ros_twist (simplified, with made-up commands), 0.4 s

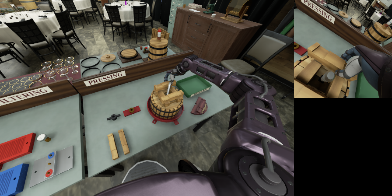R 562 -278 988, -17 18 -97, 97 17 -14, 26, tips 13 17 104, 20 56 105, 6 56 105, -9 36 47, -18 35 43. Base. Head -14 52. Camera 125 -22 1446, 60 -15 -78, -25 -97 0

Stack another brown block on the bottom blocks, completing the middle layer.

twist: {linear: {x: 0.003, y: -0.002, z: -0.027}, angular: {x: 0.02, y: -0.02, z: -0.02}}
gripper: {position: 0.011}
thumb: {thumb_x: 0.000, thumb_y: 0.000, thumb_z: 0.000}
index: {index_x: 0.000, index_y: 0.000, index_z: 0.000}
middle: {middle_x: 0.000, middle_y: 0.000, middle_z: 0.000}
ring: {ring_x: 0.000, ring_y: 0.000, ring_z: 0.000}
little: {little_x: 0.000, little_y: 0.000, little_z: 0.000}
cmd_vel: {linear: {x: 0.000, y: 0.000}, angular: {z: 0.000}}
head: {pan: 0.00, tilt: 0.00}
